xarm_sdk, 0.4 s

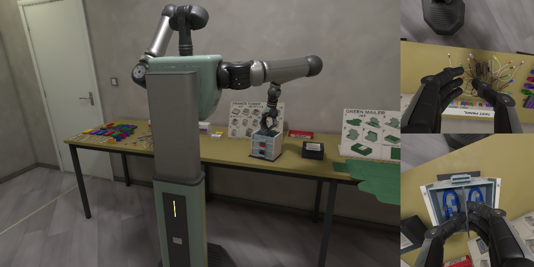R 501 -328 178, 5 13 -99, 31 94 14, 0, tips 0 -9 144, 23 5 146, 0 6 146, -23 6 146. L 398 331 335, 1 1 -100, -1 100 1, 15, tips 0 17 144, 23 -15 146, 0 -16 146, -23 -15 146. Base. Camera -991 -457 659, 88 34 -32, 35 -94 -4
right.set_servo_cartesian([501.1, -327.7, 177.7, 171.8, 0.6, 161.9])
right.set_gripper_position(0)
right.move_thumb(0.0, -8.6, 143.7)
right.move_index(23.0, 5.4, 146.1)
right.move_middle(0.0, 5.8, 145.7)
right.move_ring(-23.0, 5.9, 146.0)
left.set_servo_cartesian([398.0, 331.4, 334.5, 179.5, 0.3, -179.3])
left.set_gripper_position(103)
left.move_thumb(0.0, 17.5, 144.4)
left.move_index(23.0, -15.2, 146.3)
left.move_middle(0.0, -15.6, 146.2)
left.move_ring(-23.0, -15.3, 146.3)
base.move(0.0, 0.0, 0.0)

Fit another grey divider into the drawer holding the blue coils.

right.set_servo_cartesian([500.7, -327.5, 172.5, 171.8, 0.5, 161.9])
right.move_thumb(0.0, 14.4, 130.6)
right.move_index(23.0, -7.6, 139.3)
right.move_middle(0.0, -8.1, 138.8)
right.move_ring(-23.0, -8.8, 139.1)
left.set_servo_cartesian([398.2, 331.4, 334.5, 179.5, 0.3, -179.4])
left.set_gripper_position(108)
left.move_thumb(0.0, 17.6, 144.3)
left.move_index(23.0, -15.3, 146.3)
left.move_middle(0.0, -15.7, 146.1)
left.move_ring(-23.0, -16.1, 146.4)
